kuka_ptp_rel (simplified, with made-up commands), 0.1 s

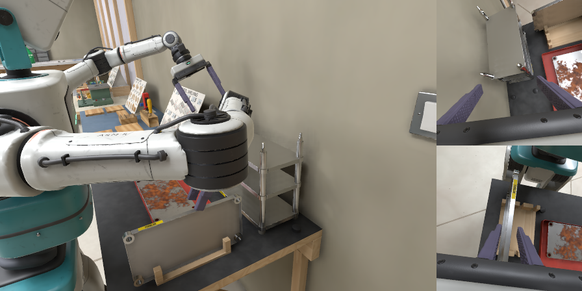R joints 93 35 -95 94 115 -96 -123, 378 -137 197, -42 7 -90, -2 100 9, 36. L joints 111 52 -97 80 117 -72 -65, 588 232 361, 30 -46 -83, -95 -3 -32, 128. Torso joints 385. Base. Camera 192 -678 582, 39 84 -38, 89 -44 -5

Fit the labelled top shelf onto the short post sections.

R: PTP_REL {A1 -1.27, A2 0.06, A3 -0.42, A4 0.97, A5 -1.11, A6 1.05, A7 0.36}
